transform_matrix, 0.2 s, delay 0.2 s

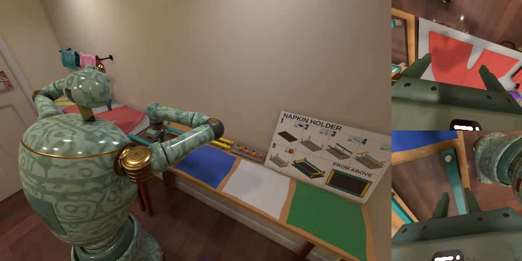R 387 -100 86, 0 1 -100, -100 7 0, 36. L 432 356 190, 0 0 -100, 0 100 0, 110. Base. Camera -167 -610 687, 73 39 -57, 47 -88 0
right matrix: -0.066 -0.998 0.005 0.387 -0.998 0.066 0.012 -0.100 -0.013 -0.004 -1.000 0.086; gripper: 0.036
left matrix: -1.000 -0.001 -0.001 0.432 -0.001 1.000 -0.001 0.356 0.001 -0.001 -1.000 0.190; gripper: 0.110
base: 0.000 0.000 0.000

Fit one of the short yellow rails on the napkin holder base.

right matrix: -0.066 -0.998 0.004 0.389 -0.998 0.066 0.011 -0.101 -0.012 -0.003 -1.000 0.100
left matrix: -1.000 -0.001 0.000 0.432 -0.001 1.000 -0.001 0.355 0.000 -0.001 -1.000 0.190
